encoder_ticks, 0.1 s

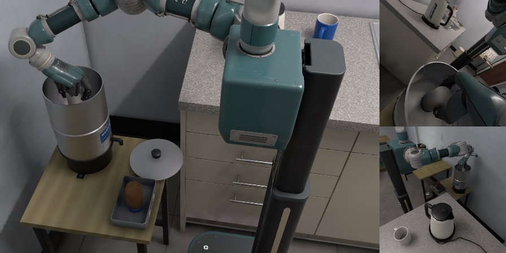R joints 96 17 -123 53 129 -103 -158, 564 -146 293, 1 0 -100, -99 -11 -1, 43, tips 15 16 124, 24 76 125, 6 73 125, -10 43 56, -22 42 50. Torso joints 770. Base. Camera 84 771 1189, 9 -68 -72, -99 -15 2
3143,2245,645,2650,3511,872,249,43,15,16,124,24,76,125,6,73,125,-10,43,56,-22,42,50,770,0,0,2048

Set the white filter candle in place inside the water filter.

3121,2321,699,2658,3600,945,504,28,18,54,112,21,56,120,6,56,119,-11,43,56,-21,42,50,769,0,0,2048
